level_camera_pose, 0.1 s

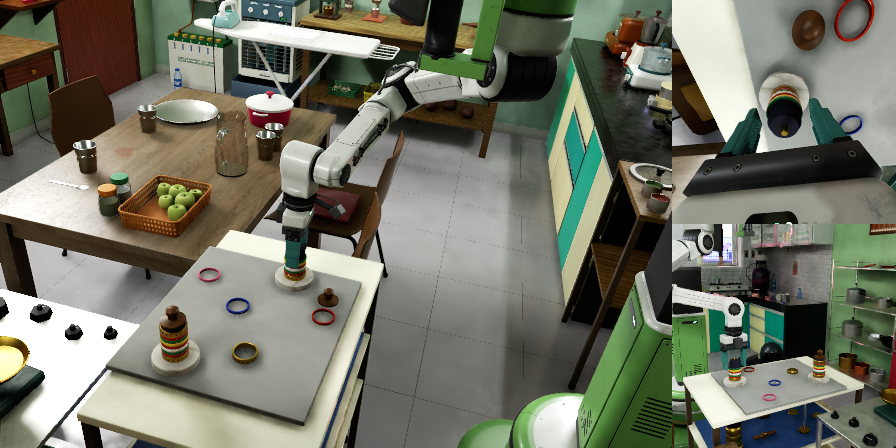R -27 730 1071, 0 100 0, -18 0 -98, 68. Base. Camera 817, 4 52 85, 100 -8 0
R493683518500600500482500402068 B500500500

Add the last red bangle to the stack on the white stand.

R493682518
